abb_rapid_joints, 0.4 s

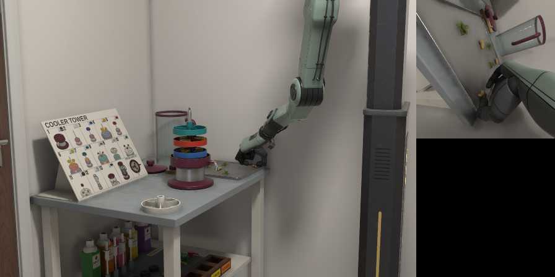R joints 58 13 60 34 -36 -91, 441 -461 10, 1 -47 -88, 100 4 0, 17, tips 22 31 129, 23 82 130, 8 53 89, -13 48 80. Torso joints 832. Camera -238 1842 548, 35 -92 -17, -93 -36 -1
MoveAbsJ [57.9,13.0,59.7,34.0,-36.2,-90.6], vmax, fine, tool0;
g_MoveTo 17.3;
Set_thumb [22.4,30.8,128.7];
Set_index [22.8,82.0,130.4];
Set_middle [8.2,52.5,89.4];
Set_ring [-13.5,48.1,79.7];
Set_torso [832.5];

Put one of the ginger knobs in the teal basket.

MoveAbsJ [56.6,14.1,58.1,33.5,-35.1,-89.5], vmax, fine, tool0;
g_MoveTo 17.6;
Set_thumb [22.5,30.1,129.1];
Set_index [22.8,82.8,130.4];
Set_middle [8.2,52.5,89.5];
Set_ring [-13.5,47.9,79.5];
